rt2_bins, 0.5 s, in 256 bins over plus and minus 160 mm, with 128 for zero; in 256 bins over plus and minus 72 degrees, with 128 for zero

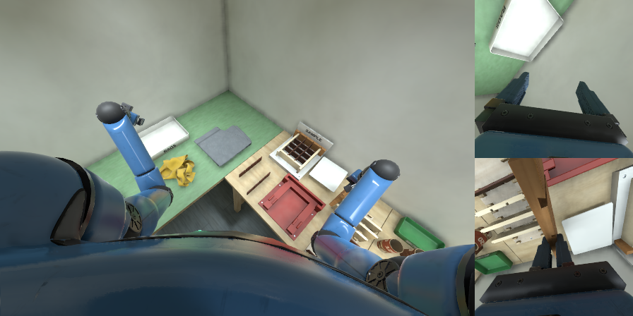R 448 -452 160, 9 -10 -99, 72 70 -1, 14. L 530 589 350, 57 48 -67, -5 83 55, 94. Base. Camera 97 13 861, 51 10 -85, 19 -98 0

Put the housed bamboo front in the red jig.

0 135 184 128 130 112 199 255 128 128 128 128 128 128 0 128 128 128
